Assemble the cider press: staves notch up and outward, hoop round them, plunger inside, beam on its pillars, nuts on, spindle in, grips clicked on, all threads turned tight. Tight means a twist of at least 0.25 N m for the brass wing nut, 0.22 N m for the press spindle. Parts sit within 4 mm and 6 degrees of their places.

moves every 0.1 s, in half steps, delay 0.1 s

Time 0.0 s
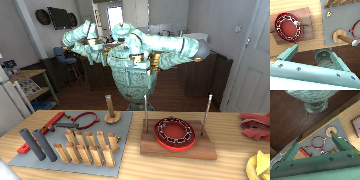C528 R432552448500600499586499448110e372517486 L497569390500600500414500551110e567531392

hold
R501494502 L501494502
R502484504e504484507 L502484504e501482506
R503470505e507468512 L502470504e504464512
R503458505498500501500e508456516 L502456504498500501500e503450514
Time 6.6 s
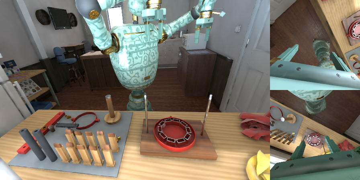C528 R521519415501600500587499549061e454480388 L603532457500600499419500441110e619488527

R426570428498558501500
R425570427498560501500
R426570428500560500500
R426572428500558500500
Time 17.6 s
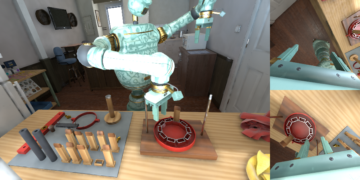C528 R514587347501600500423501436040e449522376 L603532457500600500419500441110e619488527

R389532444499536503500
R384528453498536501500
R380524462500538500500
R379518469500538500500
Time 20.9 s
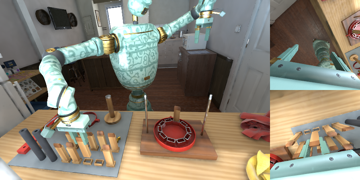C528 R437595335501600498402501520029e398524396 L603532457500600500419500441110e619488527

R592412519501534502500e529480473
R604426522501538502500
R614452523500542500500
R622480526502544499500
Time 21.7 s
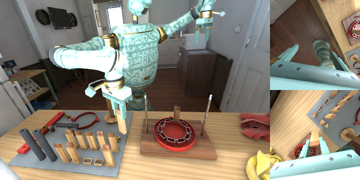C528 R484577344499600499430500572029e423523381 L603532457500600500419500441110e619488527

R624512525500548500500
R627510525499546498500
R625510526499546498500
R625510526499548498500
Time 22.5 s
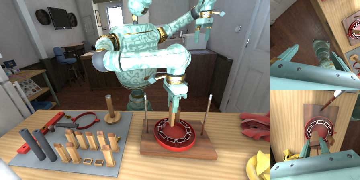C528 R534582355500600500488500599029e465529377 L603532457500600500419500441110e619488527

R586522518498532501500
R560534511497522499500
R530536505499512498500
R508532498
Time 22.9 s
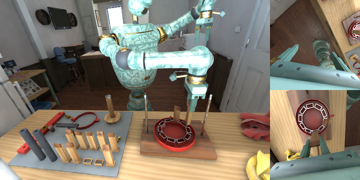C528 R555588360499600500513500599029e487533386 L603532457500600500419500441110e619488527

R498518496
R497506499
hold
hold
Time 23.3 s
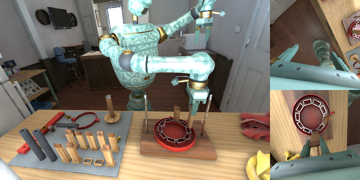C528 R555591359500600500514500599029e487534386 L603532457500600500419500441110e619488527

R497498499
hold
R497498499
R497498499
hold
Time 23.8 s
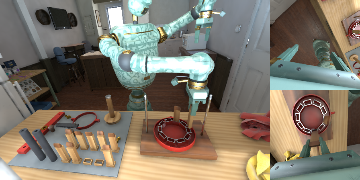C528 R554591359500600500514500599029e487534386 L603532457500600500419500441110e619488527

hold
R497508499497500499500
R495520498
R496530500497500499500
R498534501
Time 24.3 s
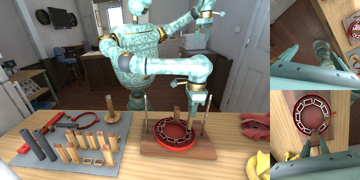C528 R554594359500600499514501599029e486535385 L603532457500600500419500441110e619488527

R500534500
R500534500
R500530500
R498522501
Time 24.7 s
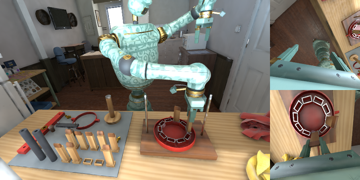C528 R554602359500600499514501599029e487539387 L603532457500600500419500441110e619488527

R498510501
hold
hold
R500500500500500500511
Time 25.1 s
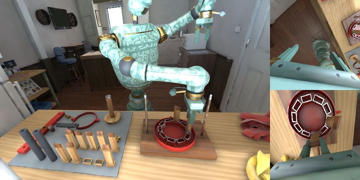C528 R554604359500600499514501599029e487541387 L603532457500600500419500441110e619488527

hold
hold
hold
R498488501
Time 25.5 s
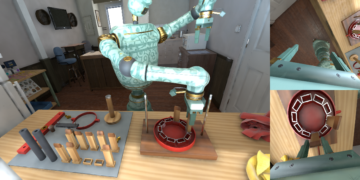C528 R554604359501600499514501599040e487541387 L603532457500600500419500441110e619488527

R498470501
R497438499
R495404498500498500500
R473396492500490500500
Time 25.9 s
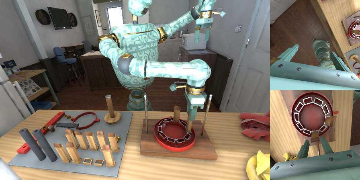C528 R554595359501600499514501599040e486538386 L603532457500600500419500441110e619488527

R439416483500480500500
R405452474501470502500
R382484470503460501500
R372504468503456501500
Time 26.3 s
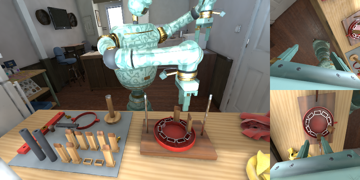C528 R536580354501600498493502600040e466527377 L603532457500600500419500441110e619488527

R368514473503456501500
R367518476501456502500
R367522480501456502500
R367526485501456502500
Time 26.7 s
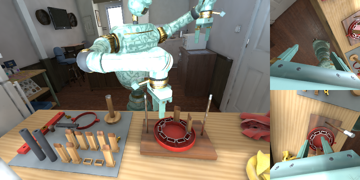C528 R512583349501600499465501594040e447527376 L603532457500600500419500441110e619488527

R367528489503456501500
R369526493502456499500
R369524497500456500500
R367524501501456502500
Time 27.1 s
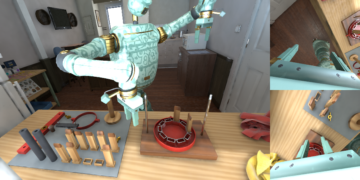C528 R484588346501600500437501578040e423528381 L603532457500600500419500441110e619488527

R367522505501456502500
R368520507500456500500
R371520512500456500500
R372520516501456502500
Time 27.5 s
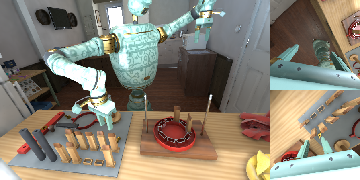C528 R452594347501600500413501550040e398525396 L603532457500600500419500441110e619488527

R373520520501456502500
R384516521500460500500
R398514520500466500500
R424512515500476500500
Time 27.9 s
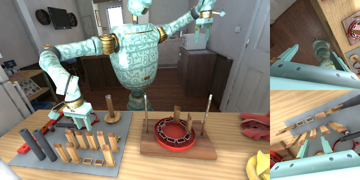C528 R430597351501600500403501525040e389522406 L603532457500600500419500441110e619488527

R453510509501484502500
R476506506501492502500
hold
hold
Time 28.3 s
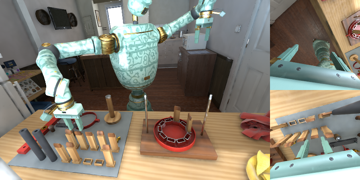C528 R420600353500600500401500515040e385520412 L603532457500600500419500441110e619488527

R500498500
hold
R502506499499498498500
R504520500
R504536503497500499500
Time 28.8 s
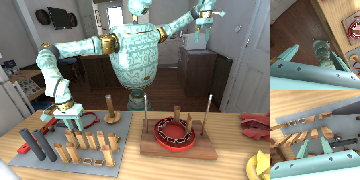C528 R421601353501600500401501514040e385521411 L603532457500600500419500441110e619488527

R501550502
R501548502
R501536502
R500520500500500500460
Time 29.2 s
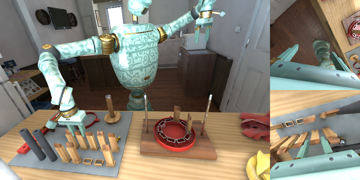C528 R421611353501600499401501514040e387522409 L603532457500600500419500441110e619488527

R498508501
hold
hold
R500490500
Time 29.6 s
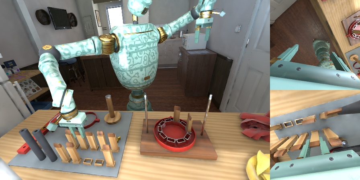C528 R421612353501600499401501515029e387522408 L603532457500600500419500441110e619488527

R500472500
R500440500
R501408502e482488526
R503384501e483492527
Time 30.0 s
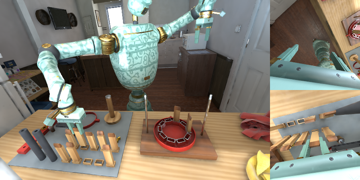C528 R421603353501600499401501515029e386521410 L603532457500600500419500441110e619488527

R503374501
R520382499500494500500
R550400496500486500500
R584432492503478501500
